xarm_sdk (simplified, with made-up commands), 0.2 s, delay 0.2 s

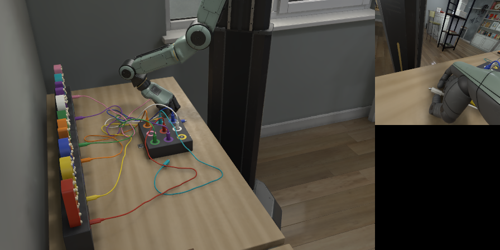R 52 -278 -3, -33 10 -94, 29 96 0, 10, tips 23 36 128, 23 77 130, 8 52 90, -14 48 80. Base. Camera 1432 187 840, -82 -22 -53, -26 97 -1
arm.set_servo_cartesian([52.4, -277.9, -3.0, -180.0, -20.4, 162.8])
arm.set_gripper_position(72)
arm.move_thumb(22.8, 35.9, 127.9)
arm.move_index(23.4, 77.1, 130.1)
arm.move_middle(8.1, 52.4, 89.8)
arm.move_ring(-13.7, 48.2, 80.0)
base.move(0.0, 0.0, 0.0)

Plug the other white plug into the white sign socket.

arm.set_servo_cartesian([52.0, -277.0, -5.4, -180.0, -20.4, 162.9])
arm.set_gripper_position(17)
arm.move_thumb(21.8, 39.9, 128.9)
arm.move_index(24.7, 69.3, 130.6)
arm.move_middle(8.1, 52.5, 90.0)
arm.move_ring(-13.7, 48.4, 79.4)
